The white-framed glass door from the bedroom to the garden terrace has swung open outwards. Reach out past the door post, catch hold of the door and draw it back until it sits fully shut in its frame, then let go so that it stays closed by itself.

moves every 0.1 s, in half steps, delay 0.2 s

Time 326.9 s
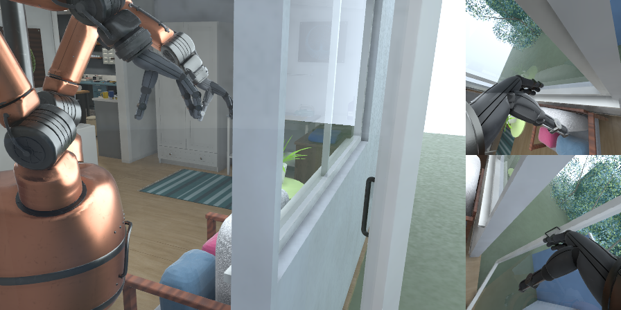C516 R472530426500600500594500533081t513490603i518589604m503590605r489590602e376475433 L491549529501600500406501467081t513510603i518411604m503411605r489410602e401475551

hold
R500504500 L500504500
R500514500e500514500 L500514500e500514500
R500528500e500532500 L500528500e498532499
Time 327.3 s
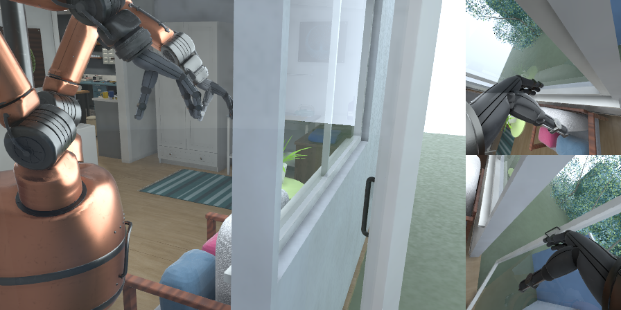C516 R472530426500600500594500533081t513490603i518589604m503590605r489590602e376475433 L491549529501600500406501467081t513510603i518411604m503411605r489410602e401475551

R500540500e500542500 L500540500e500542500
R500550500e500542500 L500548500e503542499
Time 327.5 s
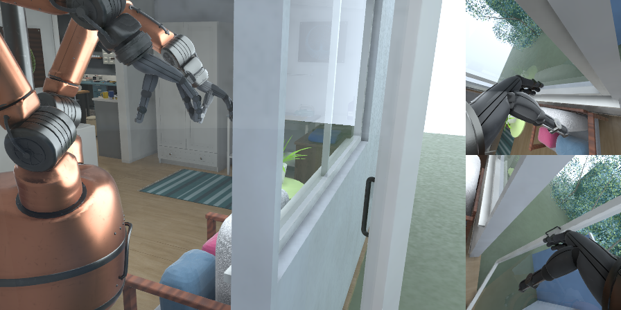C516 R472533426500600500594500533081t513490603i518589604m503590605r489590602e376478433 L491553529501600500406501467081t513510603i518411604m503411605r489410602e402478550

R500550500e500540500 L498550499e503542499
R498542499e500540500 L498542499e500540500
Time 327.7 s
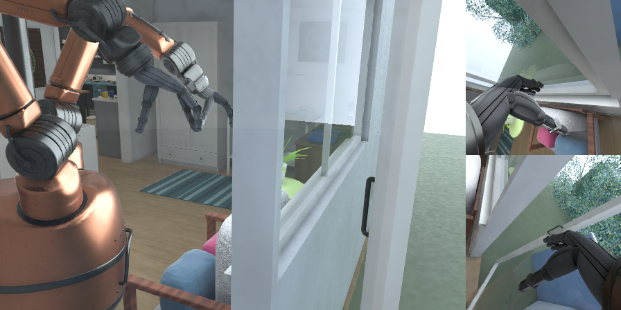C516 R473537426500600500594500533081t513490603i518589604m503590605r489590602e376481433 L491557529501600500406501467081t513510603i518411604m503411605r489410602e402481550

R498536499e498540499 L500538500e500540500
R499538502e500540500 L500540500e500540500
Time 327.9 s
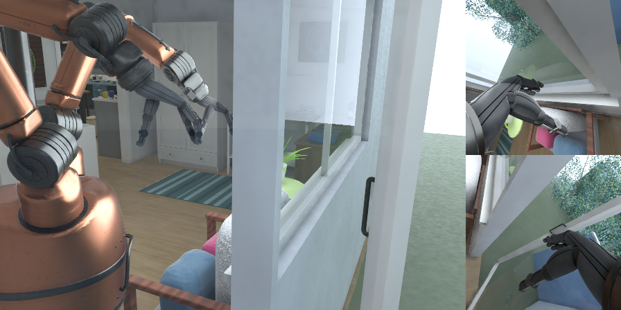C516 R473543426500600500594500533081t513490603i518589604m503590605r489590602e376485432 L491562529501600500406501467081t513510603i518411604m503411605r489410602e402485550

R499540502e500540500 L499540502e500540500
R500540500e500540500 L499540502e500540500
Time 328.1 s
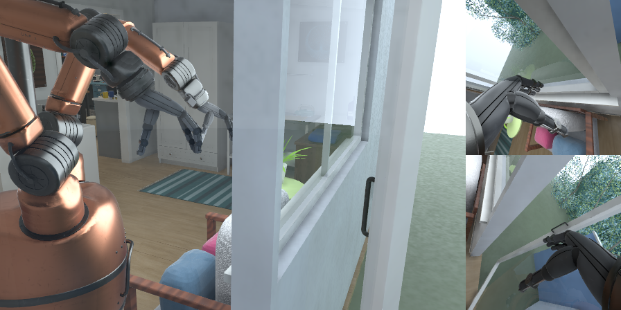C516 R472547426500600500594500533081t513490603i518589604m503590605r489590602e376490432 L491567529501600500406501467081t513510603i518411604m503411605r489410602e402490550

R500538500e500540500 L500538500e500540500
R500538500e500540500 L498538499e500540500
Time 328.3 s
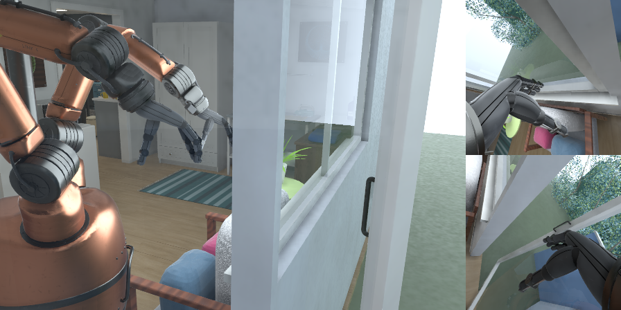C516 R472552426500600500594500533081t513490603i518589604m503590605r489590602e376494432 L491571529501600500406501467081t513510603i518411604m503411605r489410602e402494550

R500534500e500540500 L498534499e497540501
R498526499e499540502 L500526500e495540502
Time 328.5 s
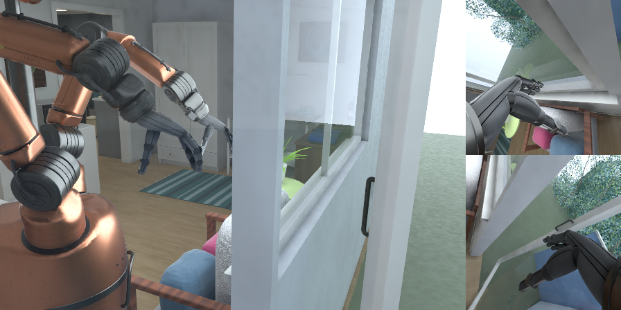C516 R472556426500600500594500533081t513490603i518589604m503590605r489590602e376499432 L491576529501600500406501467081t513510603i518411604m503411605r489410602e402499550

R498514499e499524502 L500514500e497524501
hold
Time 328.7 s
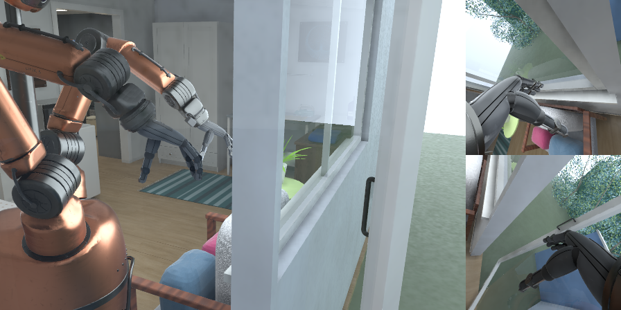C516 R473560426500600500594500533081t513490603i518589604m503590605r489590602e376503432 L491579529501600500406501467081t513510603i518411604m503411605r489410602e402503550

L500498500
hold
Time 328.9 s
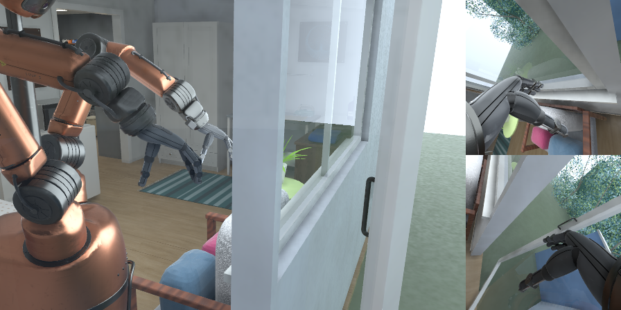C516 R472561426500600500594500533081t513490603i518589604m503590605r489590602e376507433 L491580529501600500406501467081t513510603i518411604m503411605r489410602e401506551

hold
R516502491492500499500t500502501i500498501m500498500r500498500
R534506482484500499500t500512501i500488501m500488500r500488500
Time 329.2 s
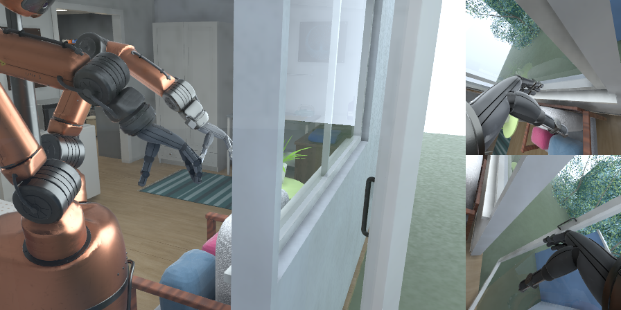C516 R472561426500600500594500533081t513490603i518589604m503590605r489590602e376506433 L491580529501600500406501467081t513510603i518411604m503411605r489410602e401506551

R552510471475500498500t500511501m500488500
R566510463470498496500t500513500i500489500m500488500r500489500
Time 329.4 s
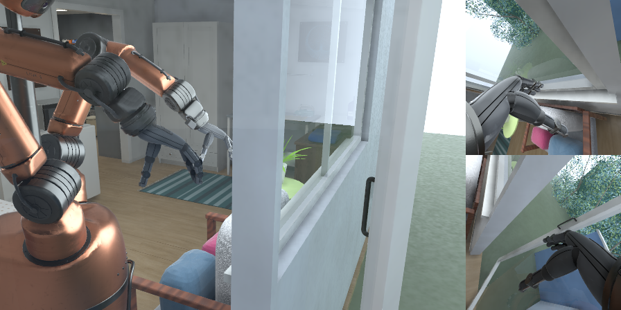C516 R474561425501600498594500533081t513490603i518589604m503589605r489589602e377506433 L491580529501600500406501467081t513510603i518411604m503411605r489410602e401506551

R571510461467496493500t500511500i500490500m500488500r500488500
R572510463465496490500t500512500i500489500m500488500r500488500
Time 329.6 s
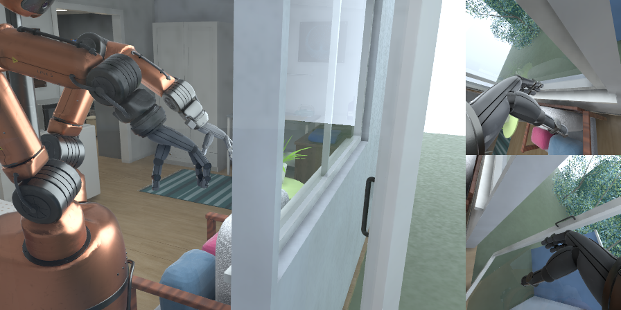C516 R479562422501599489594502533068t513499605i518578606m503580605r490580602e382505433 L491580529501600500406501467081t513510603i518411604m503411605r489410602e401506551

R572506470468492489500t500513500i500489500m500488500r500488500
R572504474469490487500t500504500i500495500m500495500r500495500
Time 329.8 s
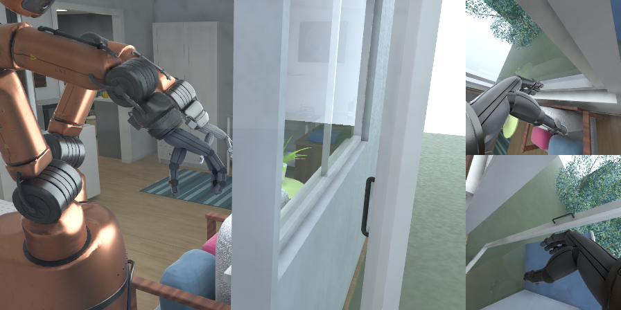C516 R487563417504597477594504534055t513505605i518573606m503574605r490574602e389503433 L491580529501600500406501467081t513510603i518411604m503411605r489410602e401506551

R574504481469488487500t501511498i500494499m500497499r500495500
R574504487471486486500t500502500i500495500m500496500r500496500
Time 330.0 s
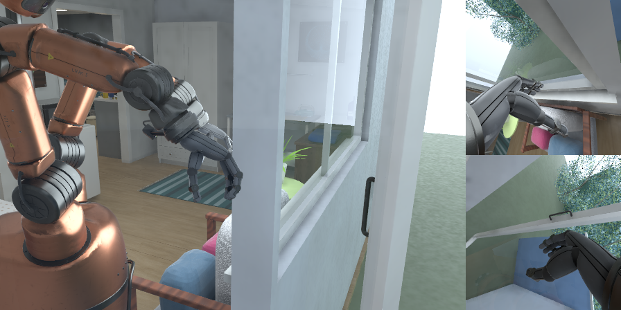C516 R496564413509593465593505536040t513513605i518566606m503566605r490566602e396503432 L491580529501600500406501467081t513510603i518411604m503411605r489410602e401506551

R574504494474484485500t500503500r500496500
R573504498474480483500t501512497i500492498m500496499
